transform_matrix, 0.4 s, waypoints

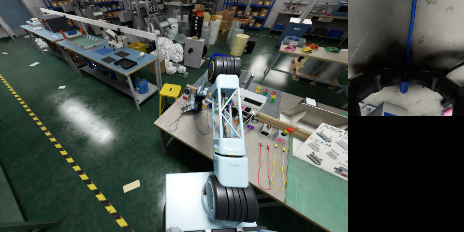R 840 -47 7, 21 4 -98, 3 100 5, 14, tips 0 -20 158, 30 125 156, 0 17 160, -30 124 157. Base. Camera 18 199 901, 65 -3 -76, -5 -100 0
matrix: -0.976 0.028 0.215 0.840 0.038 0.998 0.044 -0.047 -0.213 0.051 -0.976 0.007; gripper: 0.014; thumb: 0.000 -0.020 0.158; index: 0.030 0.125 0.156; middle: 0.000 0.017 0.160; ring: -0.030 0.124 0.157
base: 0.000 0.000 0.000

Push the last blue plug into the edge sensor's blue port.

matrix: -0.976 0.028 0.217 0.841 0.038 0.998 0.043 -0.047 -0.215 0.051 -0.975 0.003; gripper: 0.010; thumb: 0.000 -0.018 0.158; index: 0.030 0.126 0.156; middle: 0.000 0.013 0.160; ring: -0.030 0.125 0.157
